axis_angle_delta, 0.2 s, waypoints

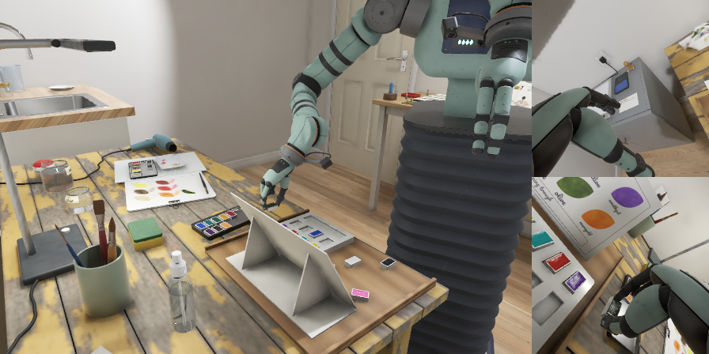R 357 -405 813, -1 -14 -99, 90 -43 6, 15, tips 13 21 104, 13 59 105, 5 38 54. L 566 -3 1090, 0 0 -100, -100 0 0, 81, tips 13 10 103, 18 -89 104, 3 -89 105. Base. Camera 1067 -34 1209, -81 -44 -37, -48 88 -1

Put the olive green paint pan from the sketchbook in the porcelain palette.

right position: 0.4 5.1 -0.4; rotation: -1.00 0.08 0.00 1.1; gripper: 0.0; thumb: 0.1 0.6 -0.1; index: 0.0 -0.7 -0.2; middle: 0.0 0.0 0.0
left position: 0.0 0.0 0.0
base: 0.0 0.0 0.0
